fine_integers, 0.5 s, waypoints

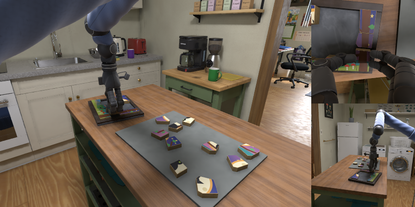R 612 120 47, 0 -2 -100, -23 -97 2, 32, tips 0 -29 159, 15 26 160, -15 26 160. Base. Camera 259 -584 403, 60 70 -39, 76 -65 0
61197,11987,4696,30982,-3646,50,3185,0,-2861,15862,1517,2593,16013,-1517,2556,16049,0,0,0

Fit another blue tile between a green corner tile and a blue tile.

61196,11955,3495,30962,-3756,-35,2791,0,-2666,15847,1517,2389,15896,-1517,2366,15992,11,79,7
